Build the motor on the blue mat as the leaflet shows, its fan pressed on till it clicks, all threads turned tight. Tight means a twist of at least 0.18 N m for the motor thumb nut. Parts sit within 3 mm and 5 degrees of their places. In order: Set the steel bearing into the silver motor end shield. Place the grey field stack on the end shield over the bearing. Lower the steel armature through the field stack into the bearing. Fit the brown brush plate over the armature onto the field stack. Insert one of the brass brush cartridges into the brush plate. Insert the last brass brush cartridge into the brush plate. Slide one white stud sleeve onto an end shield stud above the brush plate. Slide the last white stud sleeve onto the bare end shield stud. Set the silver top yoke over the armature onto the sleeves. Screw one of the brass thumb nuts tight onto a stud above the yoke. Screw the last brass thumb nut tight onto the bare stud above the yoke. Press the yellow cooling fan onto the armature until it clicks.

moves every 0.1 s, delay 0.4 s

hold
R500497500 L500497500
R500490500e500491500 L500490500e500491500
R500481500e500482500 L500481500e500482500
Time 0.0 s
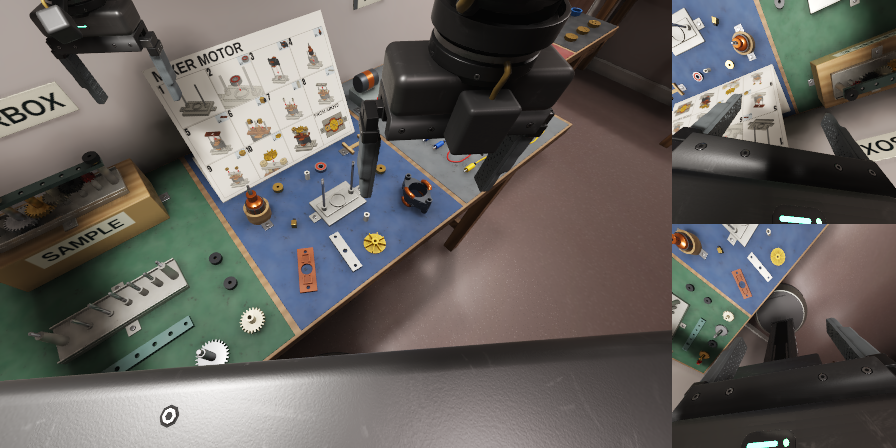C559 R522558297500600500600500508110e585482307 L418573355500600500400500492110e393495299

R500476499e500476500 L500475499e500476500
R500476499e500476500 L500476499e500476500
R500480500e500478501 L500480500e499478501
R500488500e500486502 L500488500e499486501
hold
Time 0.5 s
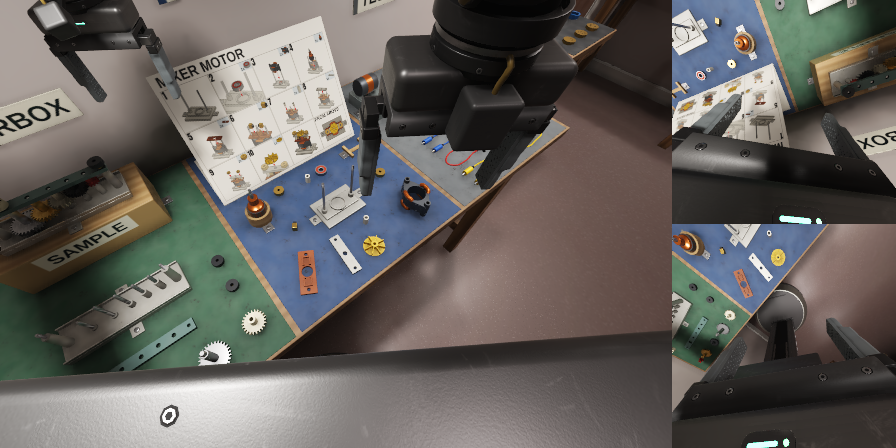C559 R522557297500600500600500508110e585483307 L418573355500600500400500492110e393496298

hold
hold
hold
hold
B500500498
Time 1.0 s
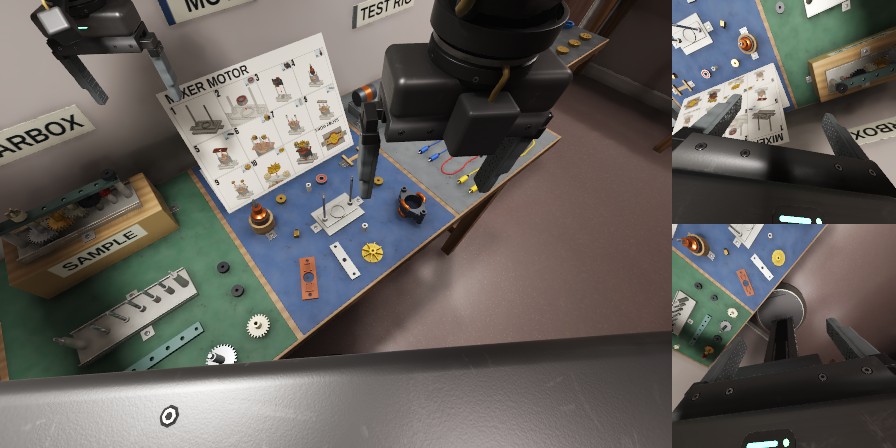C559 R522558297500600500600500508110e585482307 L418574355500600500400500492110e393495299

B500500492
B500500484
B500500475
R502500500 L502499501 B500500468
B500500460
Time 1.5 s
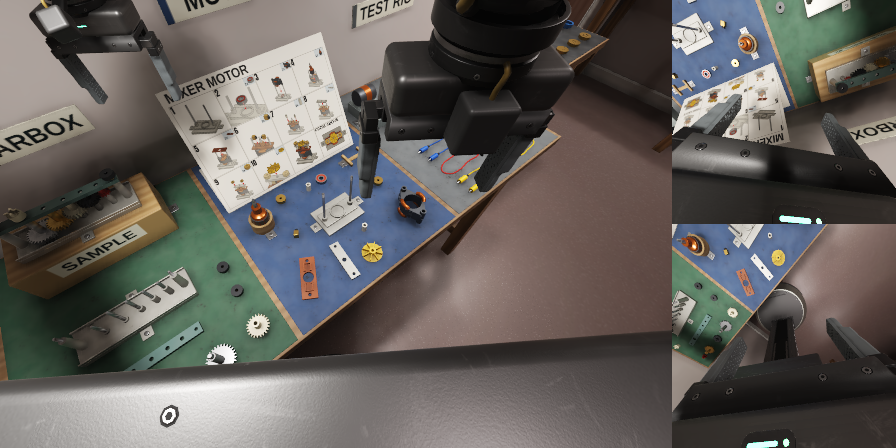C559 R522558297500600500600500508110e585482307 L418573355500600500400500492110e393495299

L502500500 B500500454
L501500500 B500500447
R501499500 B500500441
B500500436
B500500431
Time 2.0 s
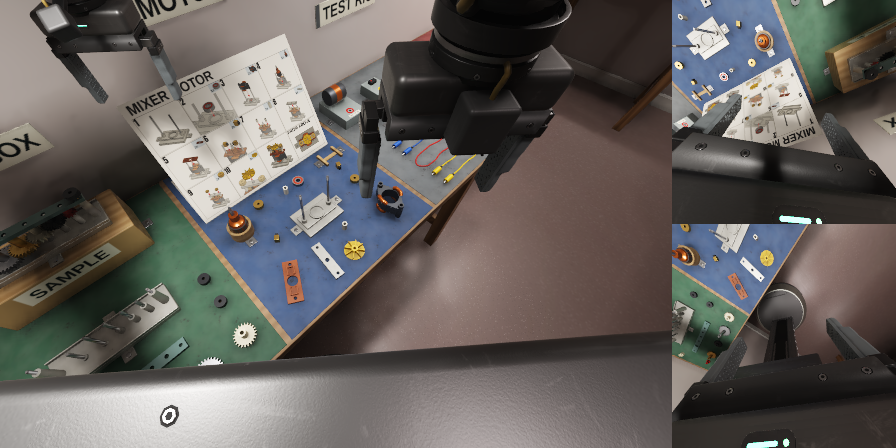C559 R522558297500600500600500508110e584482309 L418573356500600500400500492110e392495297

R501500499 L502499500 B500500427
B500500424
B500500421
B500500420
B500500419
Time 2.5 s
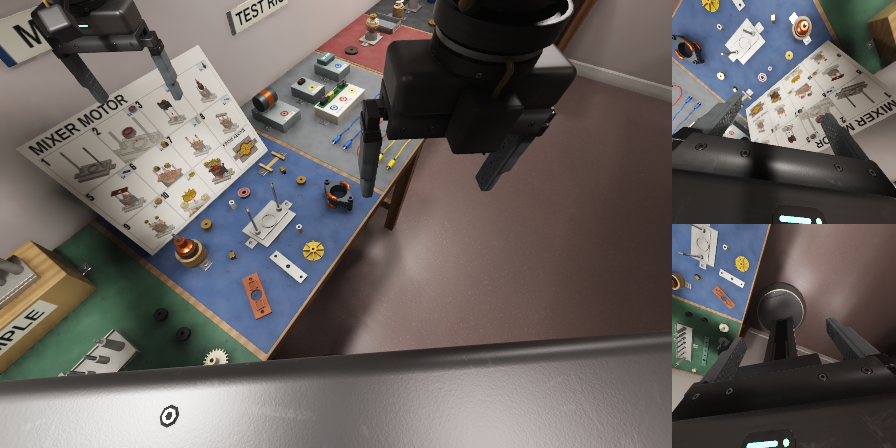C559 R522558297500600500600500508110e583482309 L418573356500600500400500492110e391495296

B500500419
B500500417
B500500419
B500500420
B500500425
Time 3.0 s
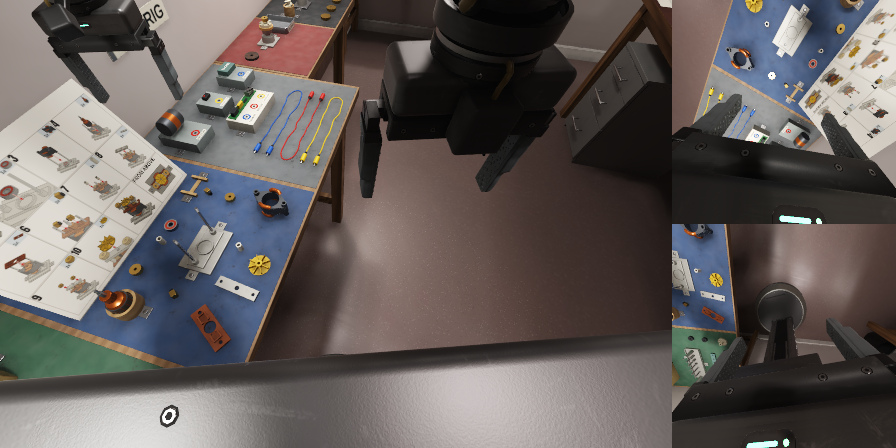C559 R522558297500600500600500508110e583482309 L418573356500600500400500492110e391495295

B500500429
L499500499 B500500432
B500500436
B500500442
B500500449
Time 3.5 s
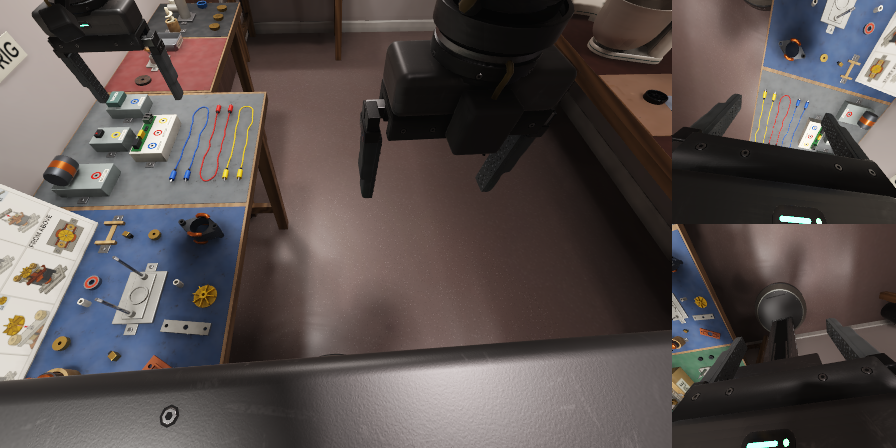C559 R522558297500600500600500508110e583482309 L418573356500600500400500492110e391495296

L499500499 B500500456
B500500462
B500500469
R499500500 B500500477
L499500500 B500500485
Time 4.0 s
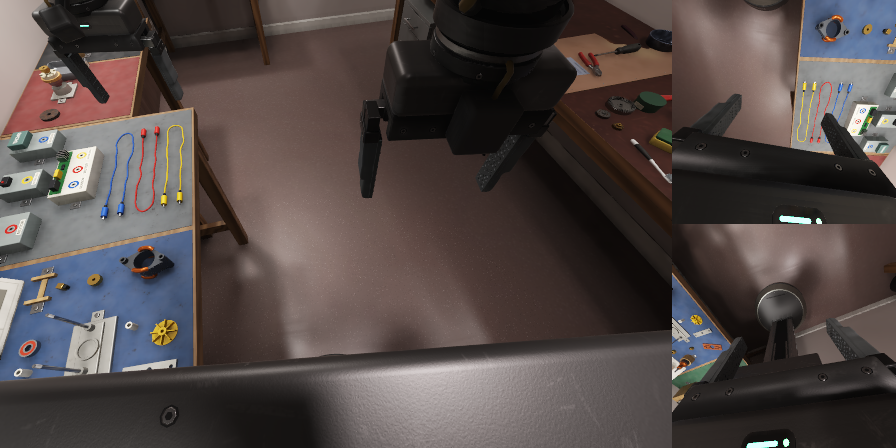C559 R522558297500600500600500508110e584482308 L418573356500600500400500492110e392495297

R499500500 L498500499 B500500493
B503500499
B511500500
B521500501
B531500500
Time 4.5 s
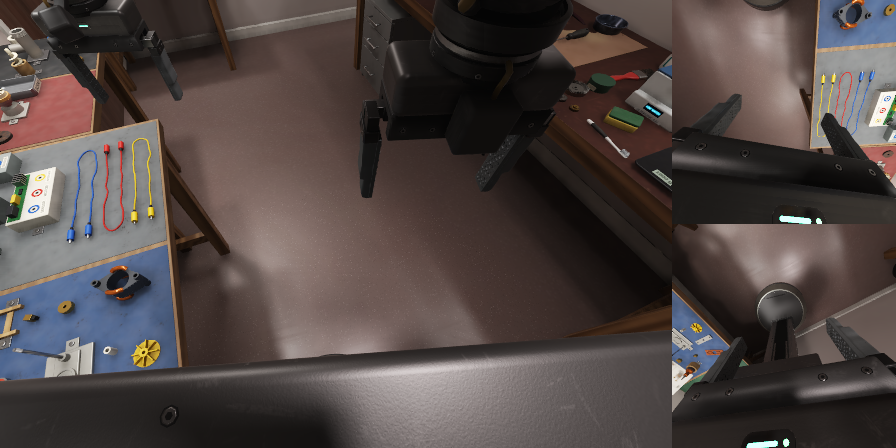C559 R522558297500600500600500508110e585482307 L418573356500600500400500492110e393495299

B541500500
B549500500
B555500500
B561500500
B564500500
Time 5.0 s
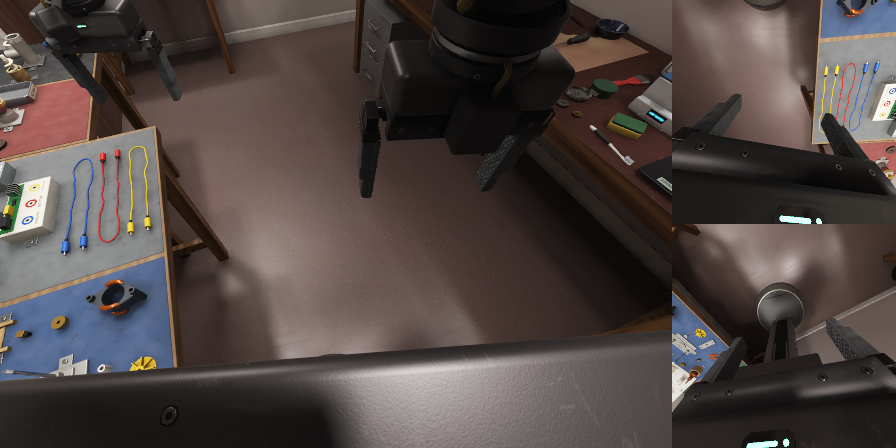C558 R522558297500600500600500508110e585482306 L418573356500600500400500492110e393495297

B567500500
B567500500
B567500500
B563500500
B561500500
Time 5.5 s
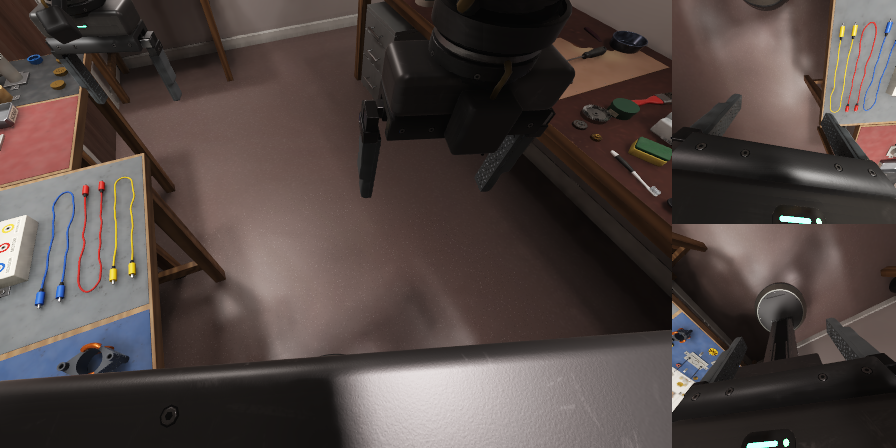C559 R522558297500600500600500508110e586482304 L418573355500600500400500492110e393495295

B555500500
B548500500
B539500500
B530500500
B521500500
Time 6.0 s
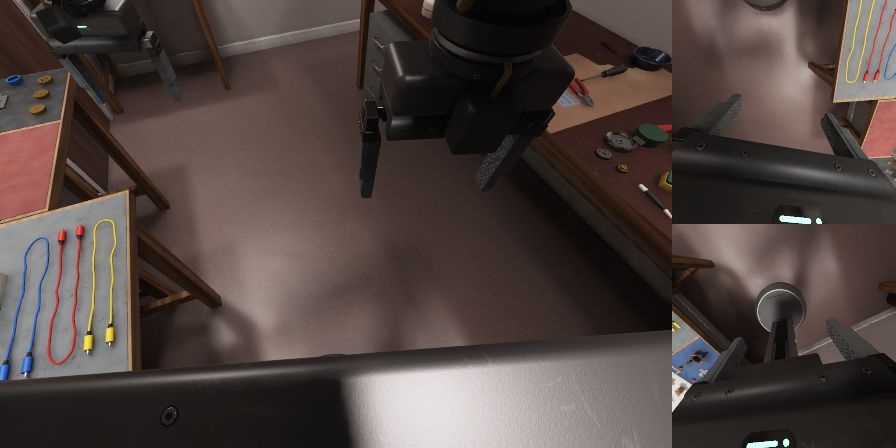C559 R522558297500600500600500508110e586482303 L418574355500600500400500492110e393495295

B511500500
B503500502
B500500507
B499500514
B500500521
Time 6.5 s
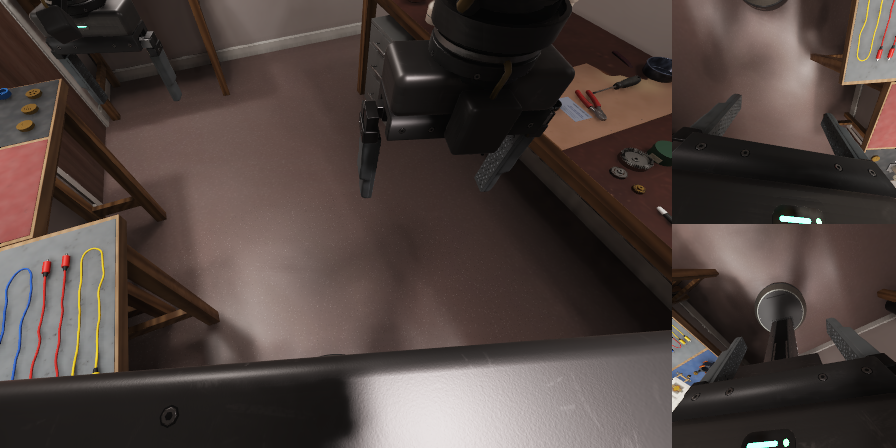C559 R522558297500600500600500508110e585482306 L418574355500600500400500492110e393495298

B500500528
B500500535
R499500500 L499500499 B500500542
L499499498 B500500547
B500500553
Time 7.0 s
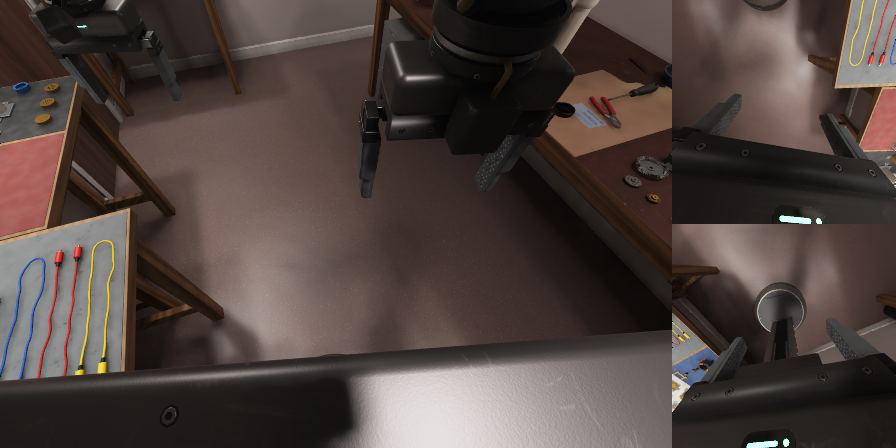C559 R522558297500600500600500508110e586482306 L418573355500600500400500492110e393495300

R499500500 B500500558
L499500500 B500500564
B500500568
B500500572
B500500575
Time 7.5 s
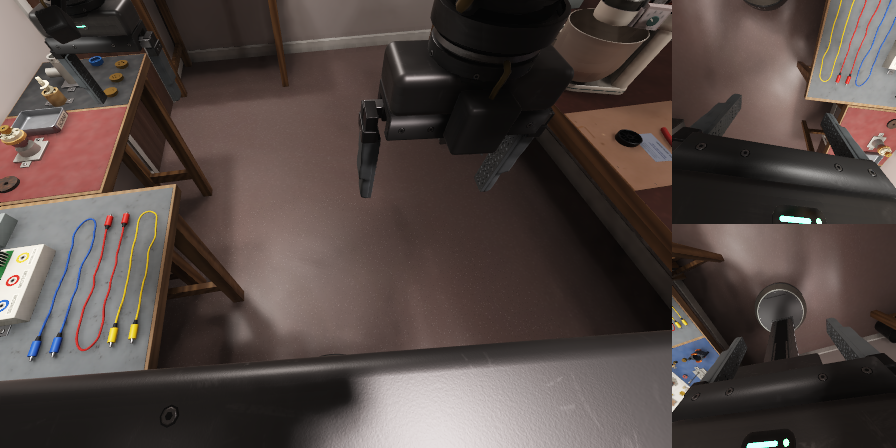C559 R522558297500600500600500508110e587482305 L418573355500600500400500492110e394495301

B500500579
R499499499 B500500579
L500500499 B500500581
B500500582
B500500582
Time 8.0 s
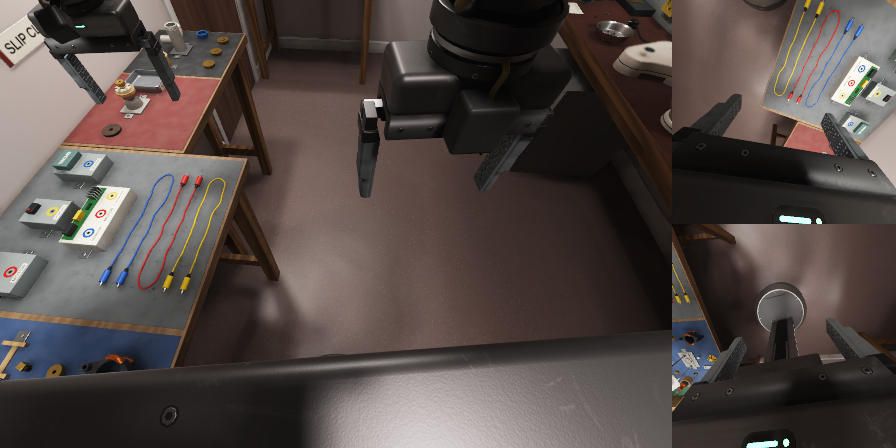C559 R522558297500600500600500508110e588482304 L417573355500600500400500492110e395495302

B500500584
B500500583
B500500580
B500500579
B500500575
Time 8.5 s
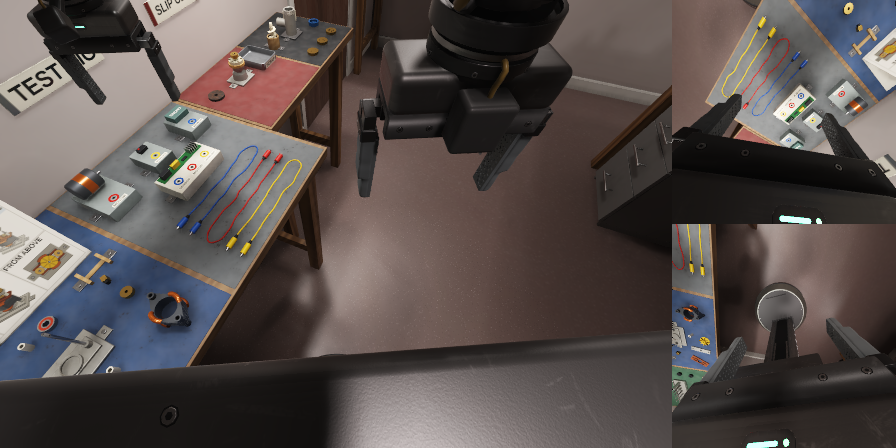C559 R521558297500600500600500508110e588482304 L417573355500600500400500492110e395495302

B500500572
B500500567
B500500564
B500500557
B500500553
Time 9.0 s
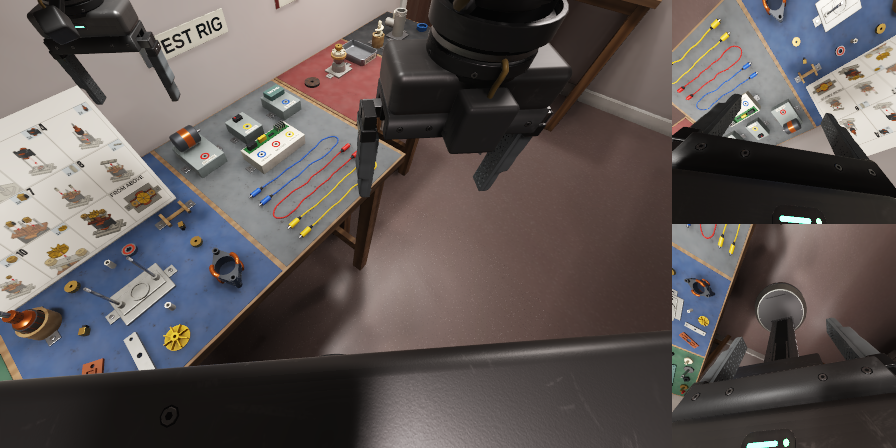C559 R521558297500600500600500508110e587482305 L417573355500600500400500492110e394495301

L501499500 B500500547
R502500500 B500500541
B500500535
L501500500 B500500527
L502500501 B500500521
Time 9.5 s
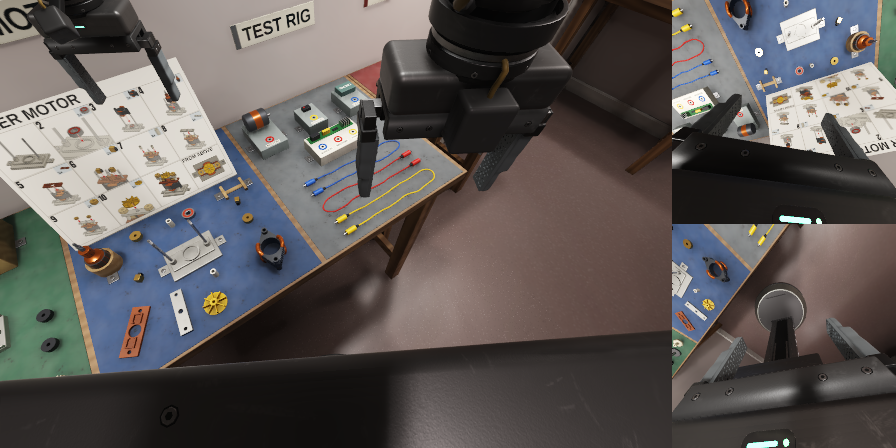C559 R521558297500600500600500508110e585482307 L417573355500600500400500492110e392495298

B500500513
B500500506
hold
R501500499
hold
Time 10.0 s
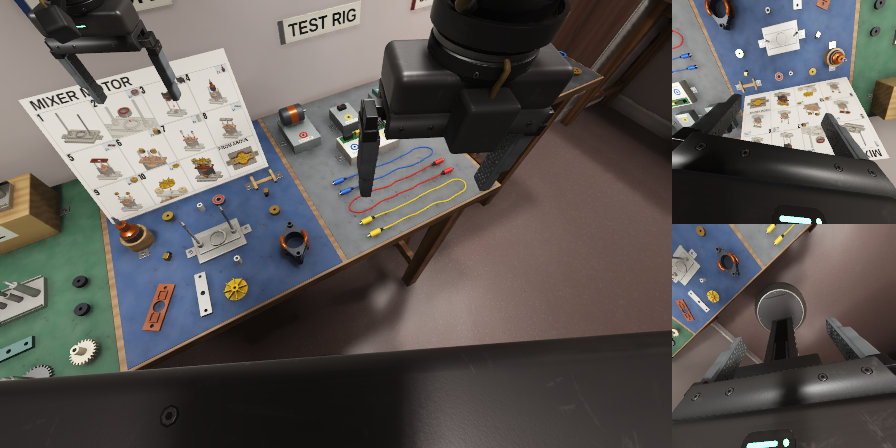C559 R522558297500600500600500508110e586482307 L418573355500600500400500492110e393495299

L500500500
R500500500
hold
hold
L501509501500502500460
L501519502501504500460
